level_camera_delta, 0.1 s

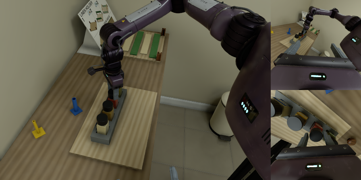R -55 674 668, 0 100 0, -44 0 90, 53. L 49 435 180, 2 16 99, 90 -44 6, 110. Camera 805, 5 70 71, 100 -7 0

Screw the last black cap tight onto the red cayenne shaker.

R500500500500500500496 L500500500500500500500
